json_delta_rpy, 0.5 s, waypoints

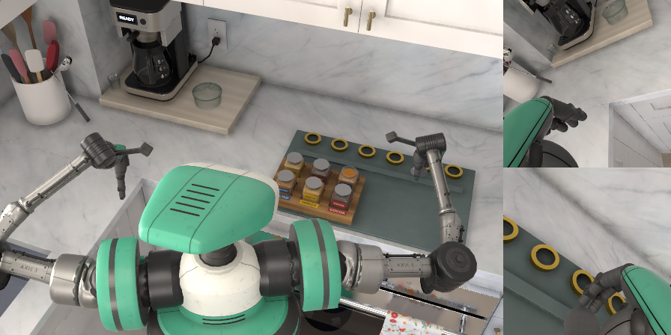R 451 -599 92, 1 0 -100, 87 -50 1, 43, tips 15 17 124, 24 74 126, 6 75 126, -10 41 64, -22 39 59. L 392 228 222, 0 0 -100, -100 0 0, 96, tips 15 12 123, 21 -106 124, 4 -106 125, -13 -107 122, -28 -104 102. Base. Camera -659 -8 1258, 71 -7 -70, -11 -99 -2

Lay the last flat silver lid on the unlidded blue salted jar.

{"right": {"position": {"x": 17.4, "y": 138.7, "z": 22.6}, "rotation": {"roll": 0.7, "pitch": 0.3, "yaw": 0.5}, "grip": 0.42, "thumb": {"thumb_x": 0.1, "thumb_y": 1.6, "thumb_z": -0.1}, "index": {"index_x": 0.0, "index_y": -0.3, "index_z": 0.0}, "middle": {"middle_x": 0.0, "middle_y": -1.4, "middle_z": -0.2}, "ring": {"ring_x": 0.0, "ring_y": 0.1, "ring_z": -0.1}, "little": {"little_x": 0.2, "little_y": 0.0, "little_z": -0.1}}, "left": {"position": {"x": 0.0, "y": 0.1, "z": 0.0}}}
